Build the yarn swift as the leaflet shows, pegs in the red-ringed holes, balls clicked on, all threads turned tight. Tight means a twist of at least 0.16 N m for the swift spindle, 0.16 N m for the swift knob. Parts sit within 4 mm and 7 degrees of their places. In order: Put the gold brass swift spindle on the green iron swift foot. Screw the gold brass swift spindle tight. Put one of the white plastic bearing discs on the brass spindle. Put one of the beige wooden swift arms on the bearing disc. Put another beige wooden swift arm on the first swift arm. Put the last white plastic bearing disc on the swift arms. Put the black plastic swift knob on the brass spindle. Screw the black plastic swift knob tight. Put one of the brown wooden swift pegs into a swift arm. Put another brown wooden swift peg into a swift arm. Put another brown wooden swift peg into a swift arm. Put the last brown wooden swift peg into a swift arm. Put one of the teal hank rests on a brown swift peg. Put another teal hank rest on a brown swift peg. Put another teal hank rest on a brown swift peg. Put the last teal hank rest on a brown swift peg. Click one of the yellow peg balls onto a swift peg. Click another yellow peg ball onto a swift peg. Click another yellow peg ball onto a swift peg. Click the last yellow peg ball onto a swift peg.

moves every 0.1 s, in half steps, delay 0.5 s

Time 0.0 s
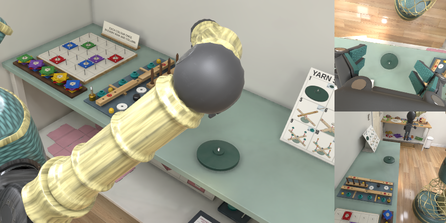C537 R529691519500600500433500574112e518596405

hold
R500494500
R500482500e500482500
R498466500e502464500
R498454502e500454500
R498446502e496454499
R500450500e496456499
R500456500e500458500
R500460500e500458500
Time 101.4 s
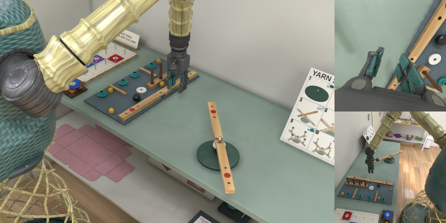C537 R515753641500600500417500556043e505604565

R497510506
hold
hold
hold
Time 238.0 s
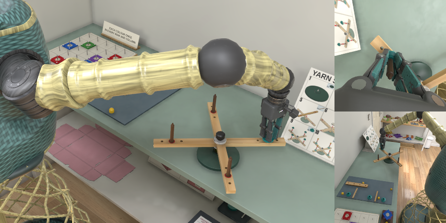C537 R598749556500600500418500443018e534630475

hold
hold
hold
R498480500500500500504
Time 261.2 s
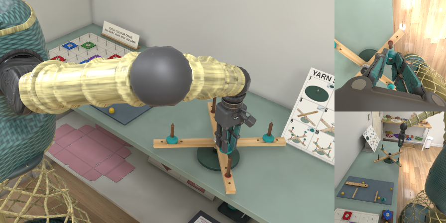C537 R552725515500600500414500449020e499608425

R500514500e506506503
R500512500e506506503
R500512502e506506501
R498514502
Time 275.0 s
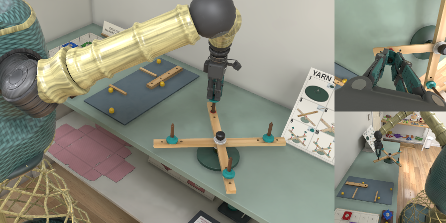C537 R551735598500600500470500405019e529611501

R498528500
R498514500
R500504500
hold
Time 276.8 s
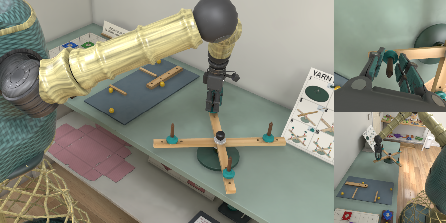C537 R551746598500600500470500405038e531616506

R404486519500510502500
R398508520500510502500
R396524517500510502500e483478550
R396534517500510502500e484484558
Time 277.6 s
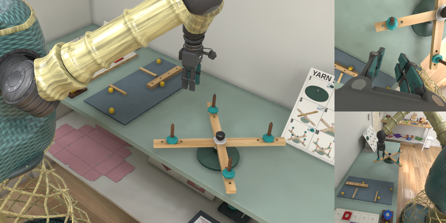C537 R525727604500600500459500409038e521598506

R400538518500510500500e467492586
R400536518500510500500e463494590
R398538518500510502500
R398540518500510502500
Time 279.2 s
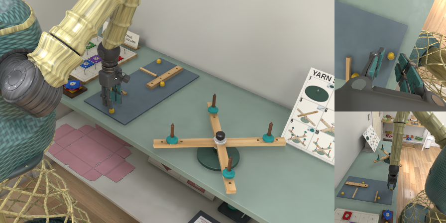C537 R449760619500600499435500424038e485594580

R496540499
R498528500
R500514498
hold
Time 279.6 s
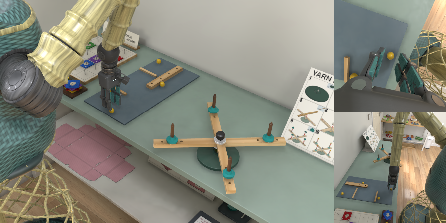C537 R449761618500600500435500424038e484595581

hold
hold
R498498500500500500462
hold
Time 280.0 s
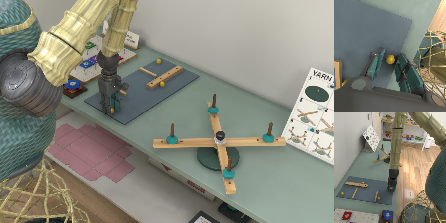C537 R448769618500600500435500424038e480600588

R500500500
hold
hold
hold
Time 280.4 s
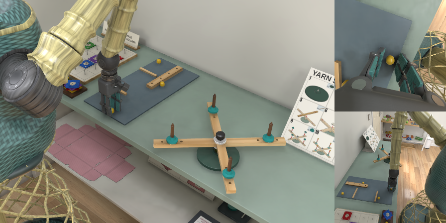C537 R449769618500600500435500424038e480599588

hold
hold
R510486497
R523472491e530482462
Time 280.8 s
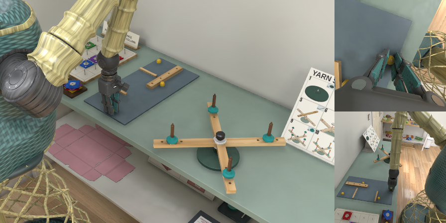C537 R448769618500600500435500424017e480599588

R545458482e550474434
R568452473e563470412
R587454468e575476398
R598462464e578484390
R605466460e575490387
R605470458e567494386
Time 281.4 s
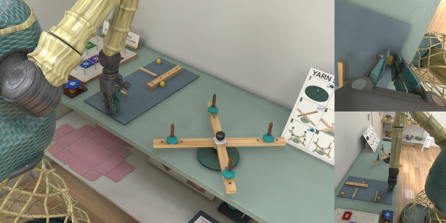C537 R452765617500600500435500424017e485596580

R605470458e558498389
R605472460e552502388
R607472461500500498500e544504391
R607472461e536506392
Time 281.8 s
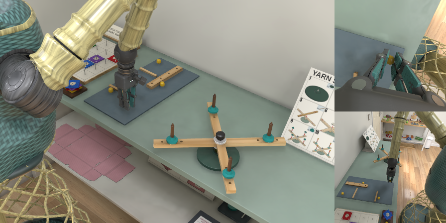C537 R472755609500600500435500424017e502592556

R607470461e529508397
R605470460e526512403
R605470460
R607472461
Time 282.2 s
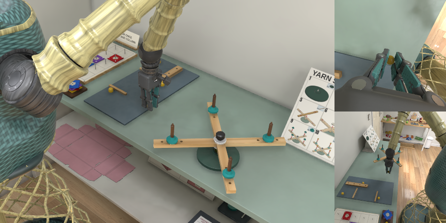C537 R492750601500600500435500424017e511592537

R607472461e514518419
R607470461e513522423
R605472460e510520433
R604472462e508520443
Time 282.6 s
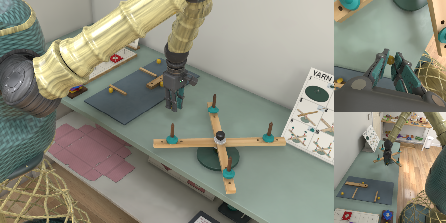C537 R518742590500600500435500424017e520596508

R606470463
R607470461
R605472460
R602474462e507524467
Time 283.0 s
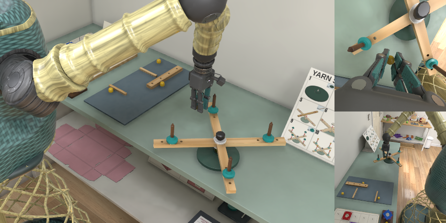C537 R539737582500600500435500424017e522599494

R600476464e510528473
R592482465
R577492473
R557502480500500498500
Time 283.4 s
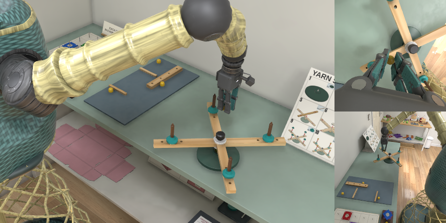C537 R565730571499600500435500424017e524605481

R536508489
R519508493
R507504497
hold
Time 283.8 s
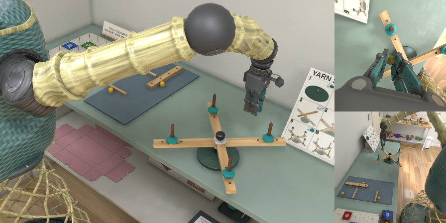C537 R586725563499600500435499424017e526611476

hold
hold
R500500502
hold
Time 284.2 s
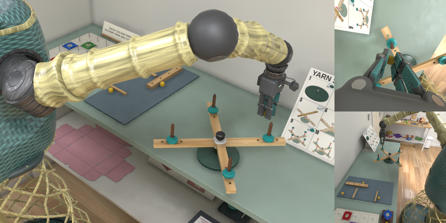C537 R593727560500600500435500424017e527613477

hold
hold
R509500491
R521504483
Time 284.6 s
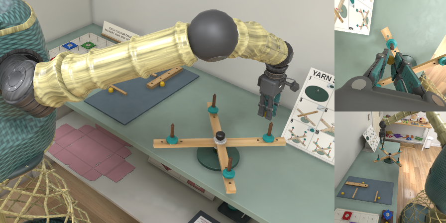C537 R593727560500600500435500424017e527613477

R523512483
R516516488
R507514495
R500508500
R498508502
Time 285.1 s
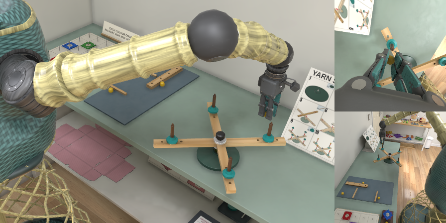C537 R595727559500600500435500424017e528614476

R500512502
R504516501499500504500
R506516501501500510500
R506516501501500510500
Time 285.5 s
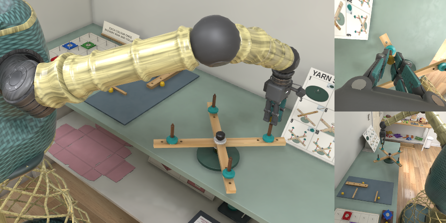C537 R598731556500600500435500424017e529616476

R506516501499500508500e511526508
R502516502
R500520502
R498522500
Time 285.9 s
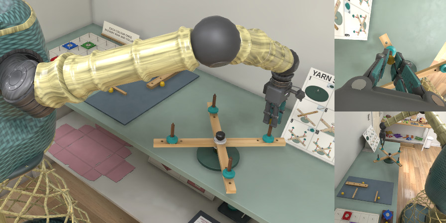C537 R598734556498600500435498424017e530619478

R496524497
hold
R498520498
hold
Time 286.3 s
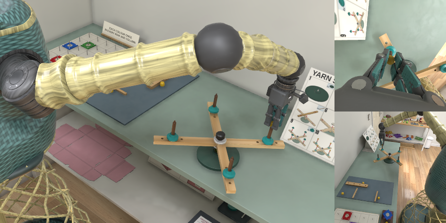C537 R600736557493600500436495424017e532622479

hold
hold
R498506498
R498496498
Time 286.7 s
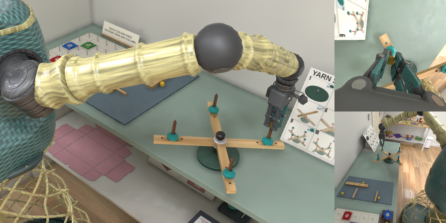C537 R599737557493600500436496424017e532622479

R496488499501500496500
R492482499501500492500
R492486501501500492500
R496492501
hold
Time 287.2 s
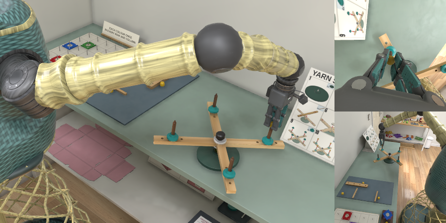C537 R599736557493600500436495424017e532622479

hold
hold
hold
hold
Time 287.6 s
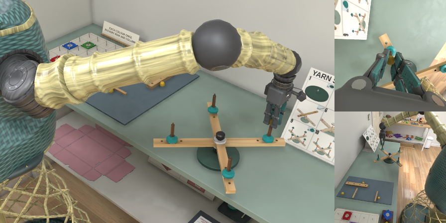C537 R598734556497600500435499424017e530619477

hold
R498500500500500500518
hold
hold
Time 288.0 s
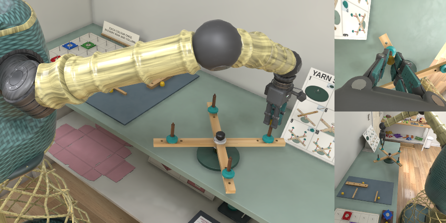C537 R598734556497600500435498424017e530619477

hold
hold
hold
hold
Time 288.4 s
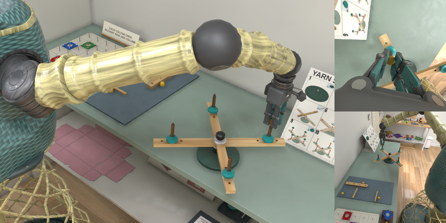C537 R598734556497600500435498424033e530619477

R500480502498500500500
R497460506
R489444523
R476442541e490472513
R465454564e494474529
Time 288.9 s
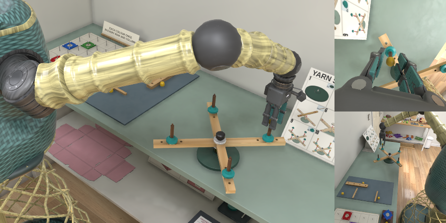C537 R598734556497600500435499424035e530619477

R458468581e495474548
R453480590500500500500e497478560
R450486596e497482564
R450490594e497484566
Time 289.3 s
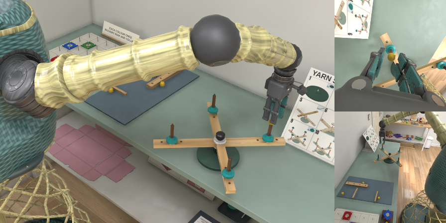C537 R597725560497600500435498424035e528614479

R450490592e497486566
R450490594500500498500e494488568
R450492594
R450492594
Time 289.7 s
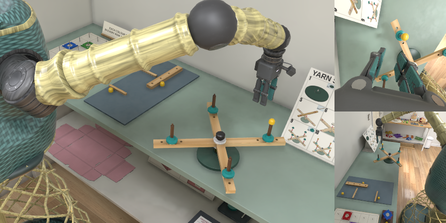C537 R588719577497600500435498424035e527609491

R452492594
R452492592
R450492592e488500569
R450492592e488504569
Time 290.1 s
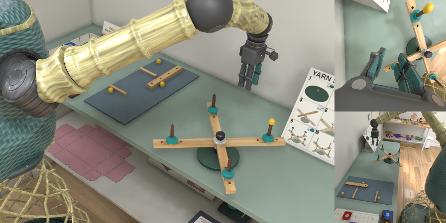C537 R578717598498600499435498424035e526606506

R452492594e484502572
R450492594e479502574
R450492592500500498500e477504574
R450492592e475506573
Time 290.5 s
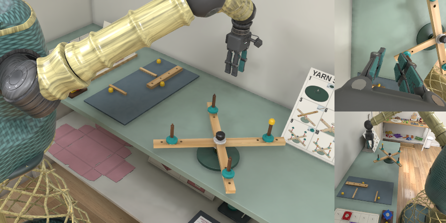C537 R569715616499600499435499424035e524604519

R452490592e473508573
R452492592e473514575
R452494592
R452492592
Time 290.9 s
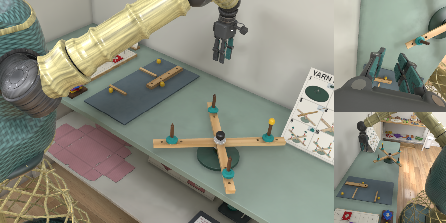C537 R557713639499600499435499424035e519605540

R450494592502500498500
R453498588
R456500583e470530568
R464508570
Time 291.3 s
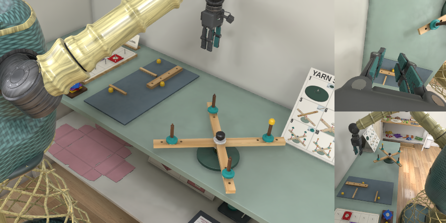C537 R547711659499600499435499424035e513608557

R474514553
R481514534
R489512519
R497506508
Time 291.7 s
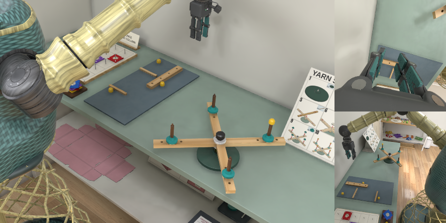C537 R537710679500600500435500424035e505613573

hold
hold
hold
B500500501
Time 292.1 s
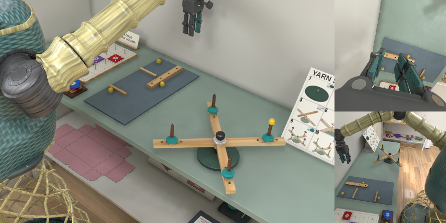C537 R532713689500600500435499424035e502617580

B500500511
B500500528
R495500503 B500500544
R493502507 B500500553
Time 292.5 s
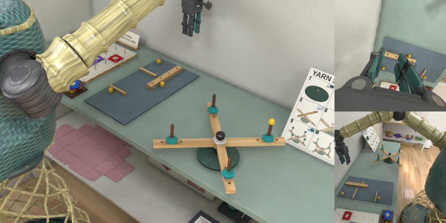C537 R531714690500600500435500424035e502618580

B500500554
B500500545
B500500529
R503498496 B500500512
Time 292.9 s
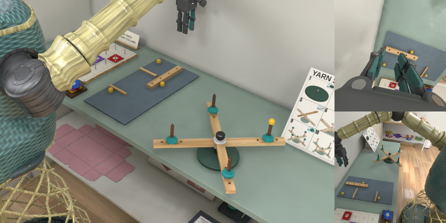C537 R519714702500600500441500419035e498618590

R505498495
hold
hold
hold
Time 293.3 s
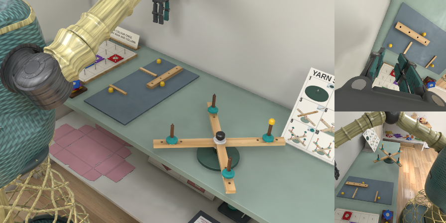C537 R496714721500600500452500412035e490618606

R500504500500504500503
R502512498500510500500
R503532496500520500500
R501554496500530500500
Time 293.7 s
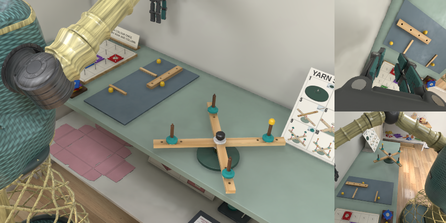C537 R495714722500600500453500412035e489618608

R501576496500538500500
R503588496500542500500
R505596497500546500500
R505596497500544498500e495546523
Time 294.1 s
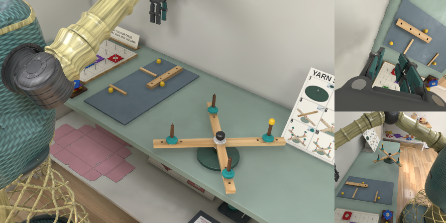C537 R495716722500600500448500415038e489618608

R503592496500542498500e495546521
R501584496500540500500e493542519
R501572496500532500500e493538517
R501560496500524498500e494532513
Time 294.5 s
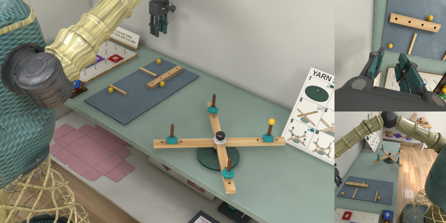C537 R496733721500600500425500434038e488623612

R500542498502516498500
R500524498502508500500
R500508500500502500500
R500502500
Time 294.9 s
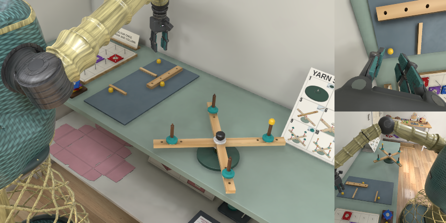C537 R496753720500600500408500460038e487634617

R500500500500500500500
hold
hold
R498518502
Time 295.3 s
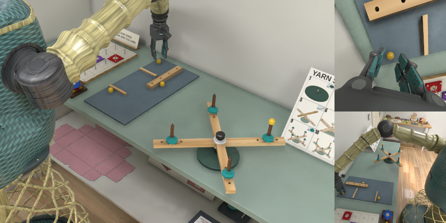C537 R497761720500600500405500469038e486639619

R497538504
R497540504
R500528502
R498514498
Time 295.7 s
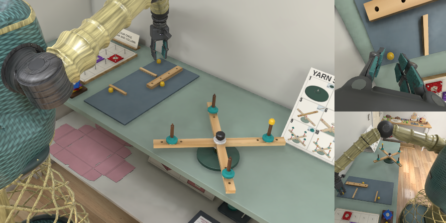C537 R497761720500600500405500469038e486639619

hold
hold
hold
R500500500500500500462
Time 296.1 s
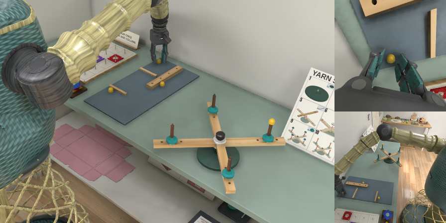C537 R496769720500600500405500469038e486645621

hold
hold
hold
hold
hold
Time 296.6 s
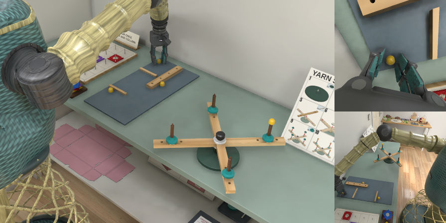C537 R496769720500600500405500469038e486645621

R501486490
R508470475
R516456448
R523454424
